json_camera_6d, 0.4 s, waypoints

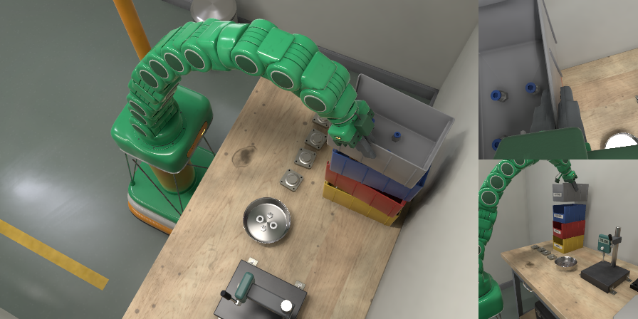R 297 -21 1105, 58 59 56, -55 79 -27, 7. Camera 2417, -8 -40 -91
{"arm": {"position": [0.297, -0.021, 1.105], "rotation": [0.604, 0.148, -0.783, -0.545, 0.794, -0.270], "gripper": 0.007}}

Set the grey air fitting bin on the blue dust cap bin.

{"arm": {"position": [0.315, -0.023, 1.118], "rotation": [0.602, 0.149, -0.785, -0.541, 0.799, -0.263], "gripper": 0.000}}
